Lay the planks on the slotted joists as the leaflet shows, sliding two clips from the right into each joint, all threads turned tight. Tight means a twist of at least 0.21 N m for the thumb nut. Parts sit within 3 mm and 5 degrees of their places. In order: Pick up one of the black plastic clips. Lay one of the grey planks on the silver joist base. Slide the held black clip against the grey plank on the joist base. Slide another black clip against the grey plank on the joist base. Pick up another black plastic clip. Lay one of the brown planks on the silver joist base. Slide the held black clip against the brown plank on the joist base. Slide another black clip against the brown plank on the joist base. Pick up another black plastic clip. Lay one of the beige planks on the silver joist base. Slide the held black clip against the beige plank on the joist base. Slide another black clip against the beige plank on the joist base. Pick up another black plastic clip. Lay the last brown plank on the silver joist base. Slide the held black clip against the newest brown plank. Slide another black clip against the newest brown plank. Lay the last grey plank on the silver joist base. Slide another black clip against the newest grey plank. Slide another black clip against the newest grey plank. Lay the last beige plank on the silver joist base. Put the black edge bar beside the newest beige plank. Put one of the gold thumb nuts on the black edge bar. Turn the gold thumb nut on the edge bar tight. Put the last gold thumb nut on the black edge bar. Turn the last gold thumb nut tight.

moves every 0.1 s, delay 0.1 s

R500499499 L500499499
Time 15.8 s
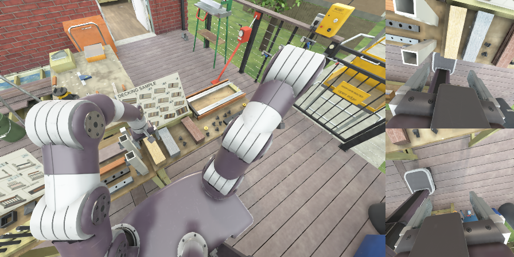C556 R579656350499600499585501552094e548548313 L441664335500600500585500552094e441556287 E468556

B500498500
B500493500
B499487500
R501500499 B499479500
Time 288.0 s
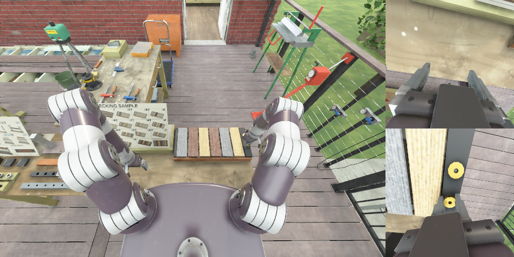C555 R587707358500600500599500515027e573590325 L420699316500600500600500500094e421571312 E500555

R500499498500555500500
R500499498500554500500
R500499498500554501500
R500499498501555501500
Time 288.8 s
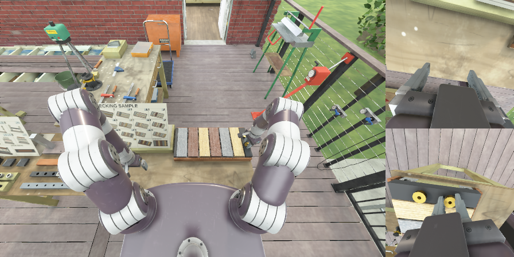C555 R587707358500600499515499401027e573590325 L420699316500600500600500500094e421571312 E500555

R500499498501555500500
R499499499501555500500
R500499499501555500500
R500499499501555500500
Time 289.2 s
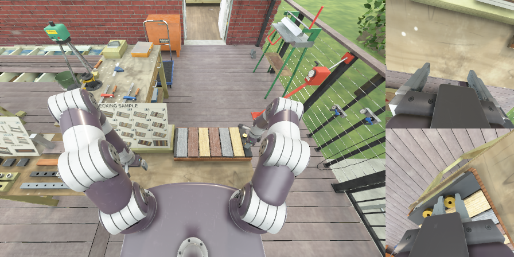C555 R587708358500600499441499420027e572590325 L420698316500600500600500500094e421571313 E500555

R500499499501555500500
R500499499501554500500
R500500499501554500500
R500500499501551500500
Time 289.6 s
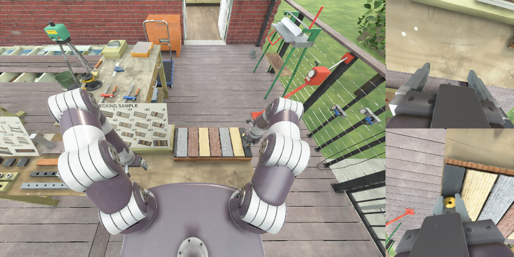C555 R587708358500600499403500475027e573590325 L420699316500600500600500500094e421571313 E500555

R500499499501534500500
hold
hold
hold
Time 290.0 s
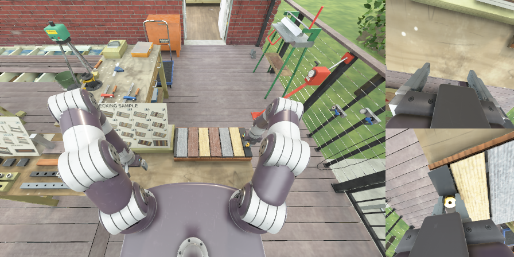C555 R587708358500600499401500515027e573590325 L420699316500600500600500500094e421571313 E500555

R500499499501500500510
hold
hold
hold
R500500499500488500500
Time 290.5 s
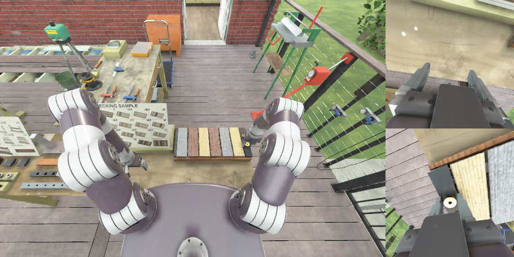C555 R587708358500600500401500515037e573590325 L420698317500600500600500500094e421571313 E500555

R500500499500467500500
R500499499500452500500
R500499499500446499500
R500499499500445499500
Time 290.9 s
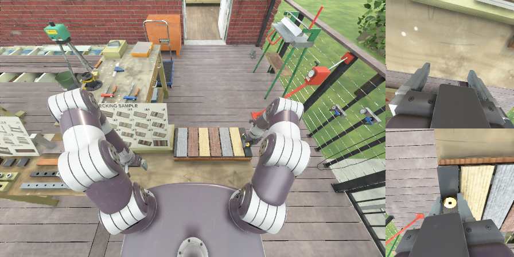C555 R587708358500600500406500467037e573590325 L420699317500600500600500500094e421571313 E500555

R499499499500445500500
R500499499500445500500
R500499499500445500500
R500499499500445500500
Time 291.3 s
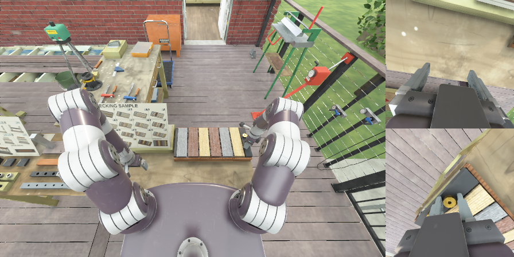C555 R587708358500600500449500414037e573590325 L420699317500600500600500500094e421571313 E500555

R500499499500445500500
R500499499500446500500
R500499499500446499500
R500499499500445499500
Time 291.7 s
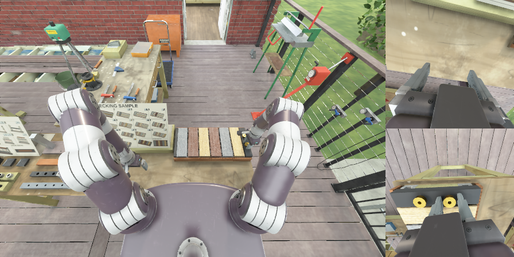C555 R587708358499600500534500406037e573590325 L420699317500600500600500500094e421571313 E500555

R500499499500445500500
R500499499500445500500
R500499499500445500500
R500499499500445499500
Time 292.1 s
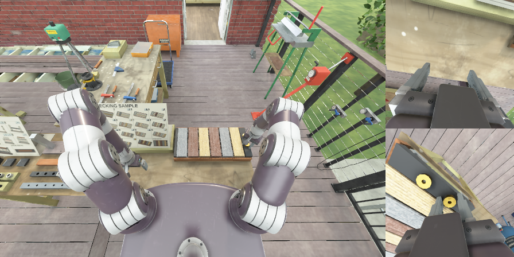C555 R587708358500600500591500458037e573590325 L420699317500600500600500500094e421571313 E500555

R500499499500445499500
R500499499500445499500
R500499499500446500500
R500500499500446500500
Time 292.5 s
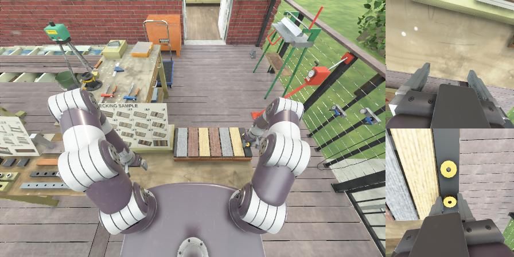C555 R587708358500600500594500534037e573590325 L420699317500600500600500500094e421571313 E500555

R500500499500445500500
R500499499500445499500
R500499500500445499500
R499499499500445499500
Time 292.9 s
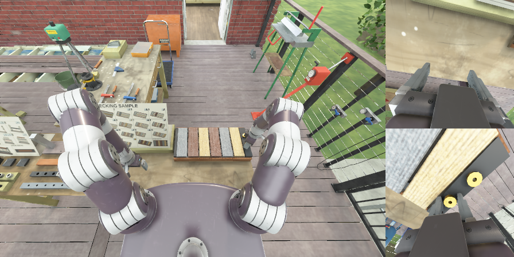C555 R587708358500600500543500591037e573590325 L420699317500600500600500500094e421571313 E500555

R500499499500445500500
R500499499500446500500
R500499499500446500500
R500499499500457500500
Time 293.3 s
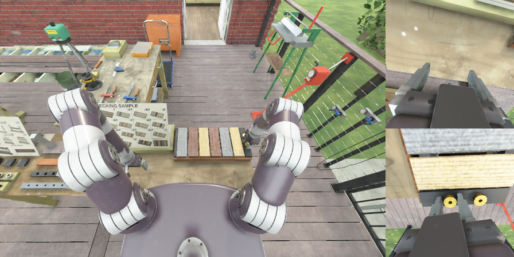C555 R587708358500600500466500594037e573590326 L420699317500600500600500500094e421571313 E500555

R500499499500477500500
hold
hold
R500499499500501500463
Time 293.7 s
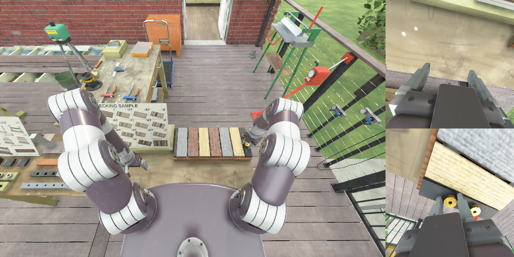C555 R587708358500600499440500580037e573590325 L420699317500600500600500500094e421571313 E500555

hold
hold
hold
R500499499501512500500
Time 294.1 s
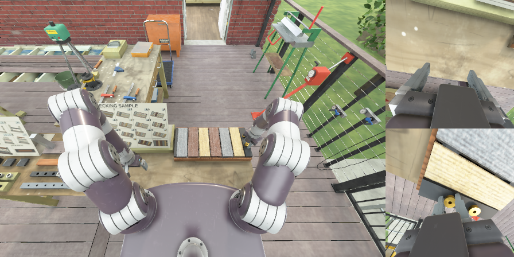C555 R587708358500600499440500580027e573590325 L420699316500600500600500500094e421571313 E500555

R500499499501533500500
R500499499500548500500
R500499499500554500500
R500499499500555500500
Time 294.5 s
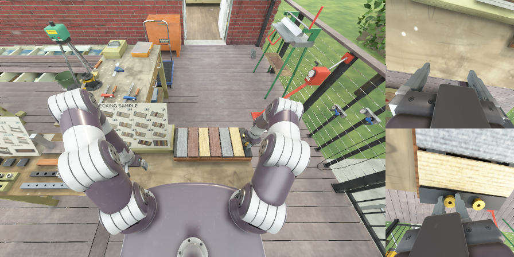C555 R587708358500600500485500599027e573590325 L420699316500600500600500500094e421571313 E500555

R500499499500555500500
R500499498500555500500
R500499498501555500500
R500499498501554500500
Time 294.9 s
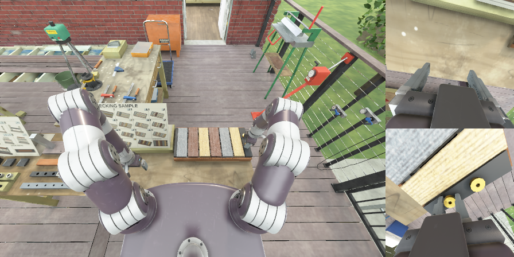C555 R587708358500600499560500580027e573590325 L420699316500600500600500500094e421571312 E500555

R500499498500554500500
R500499498500555500500
R500499498501555500500
R500499498501555500500
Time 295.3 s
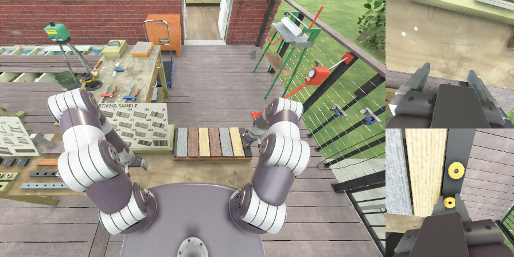C555 R587708358500600499599500515027e572590325 L420699316500600500600500500094e421571312 E500555

R500499498500555501500
R500499498500555501500
R500499498500555500500
R500499498501555500500
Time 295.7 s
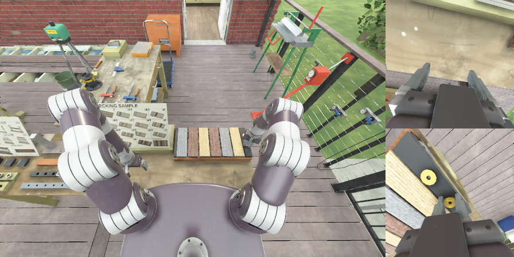C555 R587708358500600499580499441027e573590325 L420699316500600500600500500094e421571312 E500555

R500499498501555501500
R500499498501555501500
R500499498501555501500
R499499498501555500500
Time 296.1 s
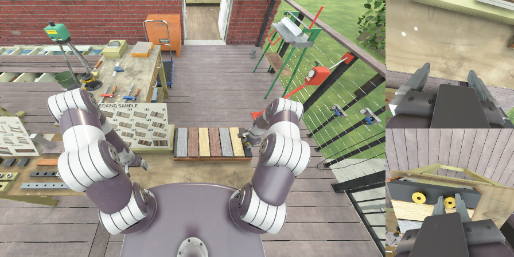C555 R587708358500600499524499403027e573590325 L420699316500600500600500500094e421571312 E500555

R499499499501555500500
R499499499501554501500
R500499499501554501500
R500499499501555500500
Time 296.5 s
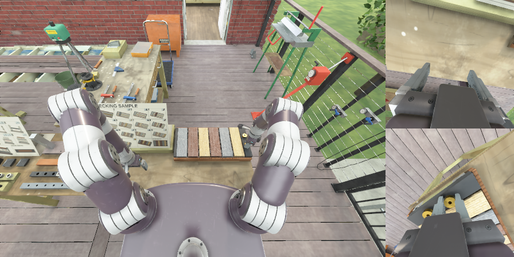C555 R587708358500600499449499414027e572590325 L420698316500600500600500500094e421571313 E500555

R500499499500555500500
R500499499500555500500
R500499499500555500500
R500499499500543500500
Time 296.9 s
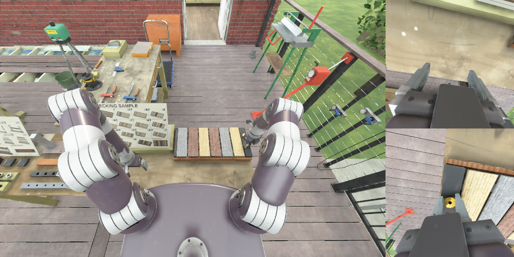C555 R587708358500600499401500485027e573591326 L420699317500600500600500500094e421571313 E500555

R500499499501522500500
hold
R500499499500501500500
hold
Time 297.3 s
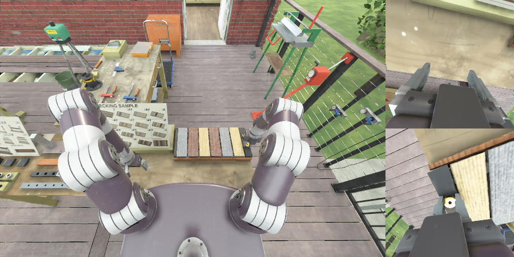C555 R587708358500600500401500515027e573591325 L420699316500600500600500500094e421571313 E500555

hold
hold
R500499499500500500510
hold
hold
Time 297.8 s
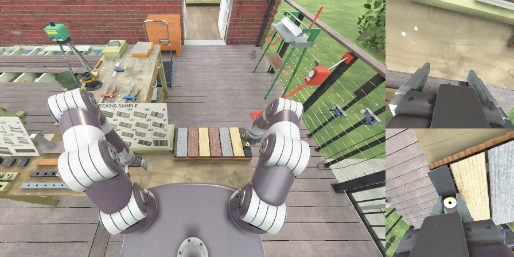C555 R587708358500600500401500515037e573591326 L420699317500600500600500500094e421571313 E500555

hold
R500499499500488500500
R500499499500467500500
R500499499500451500500
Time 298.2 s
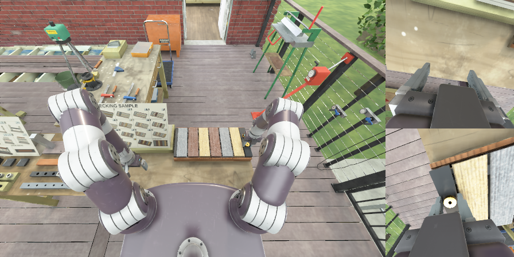C555 R587708358500600499400500494037e573591326 L420699317500600500600500500094e421571313 E500555

R500499499500446500500
R500499499500446500500
R500500499500445500500
R500500499500445500500
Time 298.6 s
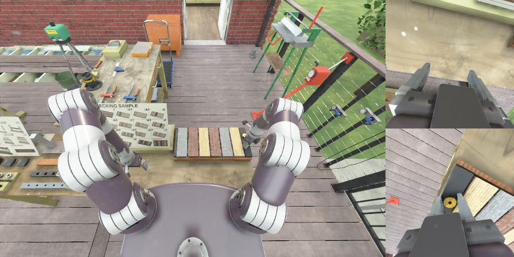C555 R587708358500600499433500426037e573591326 L420699317500600500600500500094e421571313 E500555

R500499499500445500500
R500499499500445500500
R500499499500445500500
R500499499500446500500
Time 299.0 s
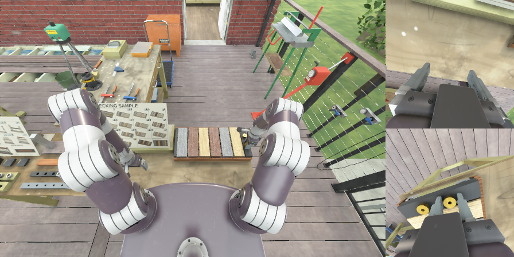C555 R587708358500600499496499400037e573591326 L420699317500600500600500500094e421571313 E500555

R500499499500446500500
R500499499500445500500
R500499499500445500500
R500499499500445500500
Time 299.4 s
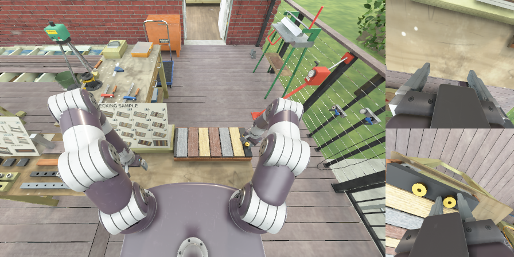C555 R587708358500600500574500433037e573591326 L420699317500600500600500500094e421571313 E500555

R500499499500445499500
R500499499500445499500
R499499499500445500500
R499499499500445500500
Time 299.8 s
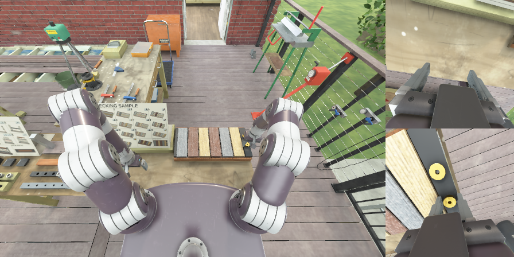C555 R587708358500600500600500506037e573591326 L420699317500600500600500500094e421571313 E500555

R500499499500446500500
R500499499500446500500
R500499499500445500500
R500499499500445499500
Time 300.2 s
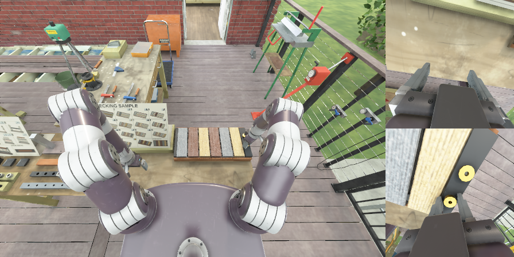C555 R587708358499600500567501574037e573591326 L420699317500600500600500500094e421571313 E500555

R500499499500445499500
R500499499500445500500
R500499499500445500500
R500499499500446500500
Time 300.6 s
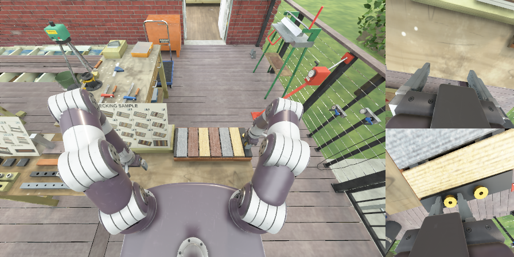C555 R587708358500600499504501600037e573591326 L420699317500600500600500500094e421571313 E500555

R500500499500446500500
R500500499500457500500
R500499499501478500500
R500498499501494500500
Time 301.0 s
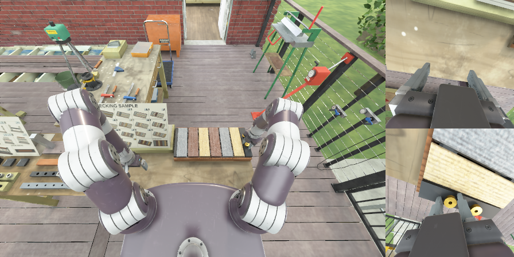C555 R587708358500600499442500581037e573591326 L420699317500600500600500500094e421571313 E500555

R500499499
R500499499500500500463
hold
hold
hold
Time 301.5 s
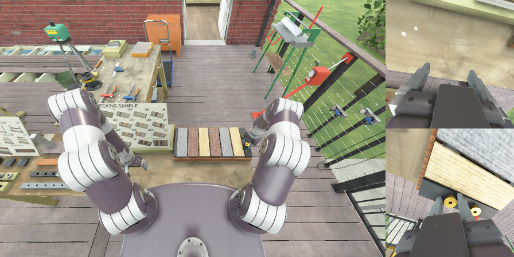C555 R587708358500600500440500580037e573590325 L420699317500600500600500500094e421571313 E500555

hold
hold
hold
hold
R500500499500512500500
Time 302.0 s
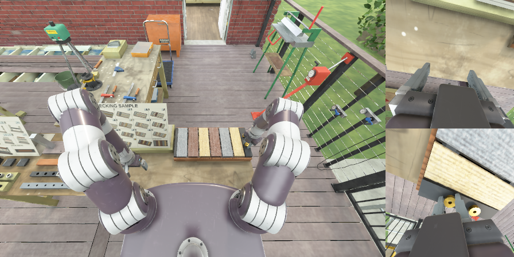C555 R587708358500600500440500580027e573590325 L420699316500600500600500500094e421571313 E500555

R500500499500533500500
R500500499500548500500
R500500499500554500500
R500500499500555500500
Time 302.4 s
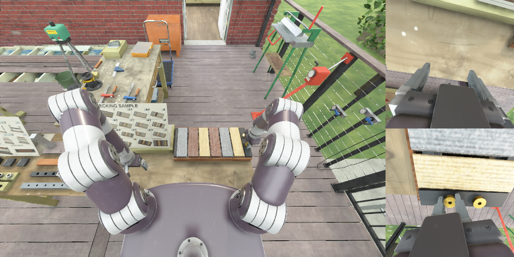C555 R587708358500600500485500599027e573591326 L420699317500600500600500500094e421571313 E500555

R500500498500555500500
R500500498500555501500
R500500498500555501500
R500500498500555501500
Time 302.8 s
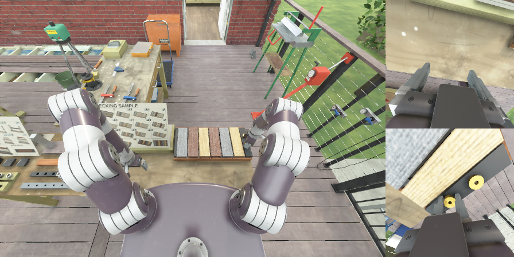C555 R587708358500600499567500574027e573591325 L420699316500600500600500500094e421571313 E500555

R500500498500555500500
R500500498501554500500
R500500498501554500500
R500500498501555501500
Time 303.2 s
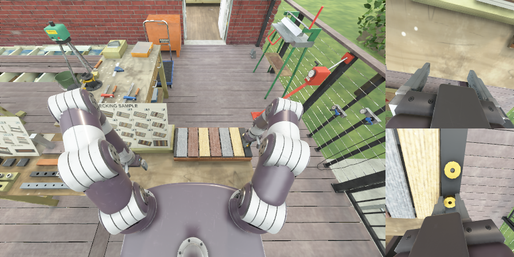C555 R587708358500600500600500506027e573591325 L420699316500600500600500500094e421571312 E500555

R500500498500555501500
R500500498500555501500
R500500498500555501500
R500500498500555501500
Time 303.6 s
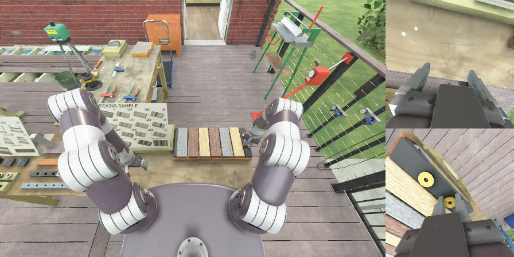C555 R587708358500600500574499433027e573591325 L420699316500600500600500500094e421571313 E500555

R500500498500555501500
R500500498501555501500
R500500498501555501500
R500500498501555501500
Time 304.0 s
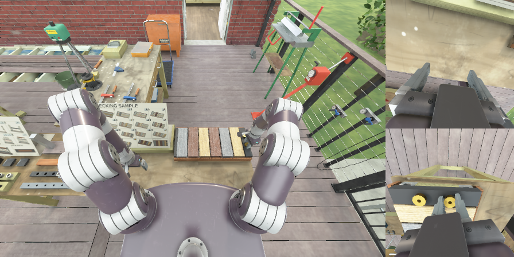C555 R587708358500600499515499401027e573591325 L420699316500600500600500500094e421571312 E500555

R500500499501555501500
R500500499501555500500
R500500499501555500500
R500500499501555500500
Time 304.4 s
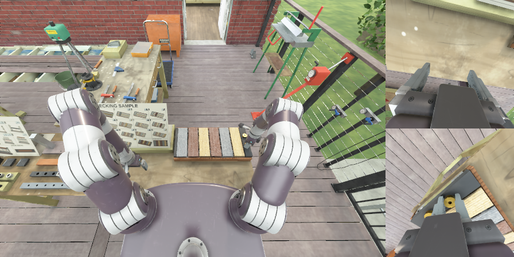C555 R587708358500600499433499426027e573591326 L420699316500600500600500500094e421571313 E500555

R500500499501555500500
R500500499501555500500
R500500499501554500500
R500500499501543500500
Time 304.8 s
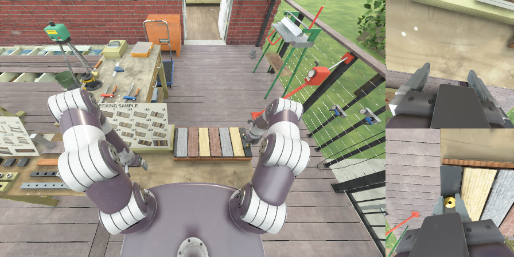C555 R587708358500600499400500495027e573591326 L420699317500600500600500500094e421571313 E500555

R500500499501522500500
hold
hold
R500500499500500500510
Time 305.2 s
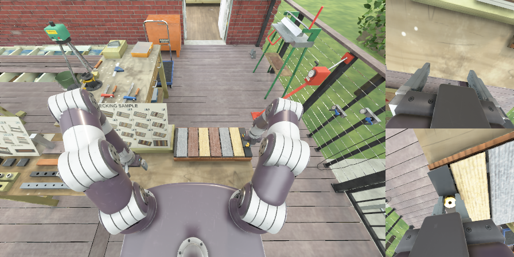C555 R587708358500600500401500514027e573591326 L420699317500600500600500500094e421571313 E500555

hold
hold
hold
R500499499501496500500
R500499499501478500500
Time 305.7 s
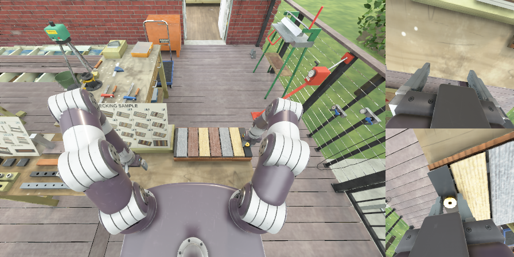C555 R587708358500600499401500515037e573591326 L420698317500600500600500500094e421571313 E500555

R500499499500458500500
R500499499500448500500
R500499499500446500500
R500499499500445500500
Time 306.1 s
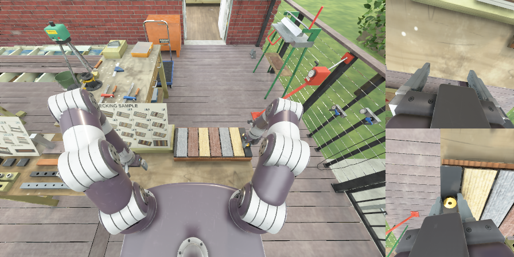C555 R587708358500600500410500457037e573591326 L420698317500600500600500500094e421571313 E500555

R500499499500445499500
R500499499500445499500
R500499499500445500500
R500499499500445500500
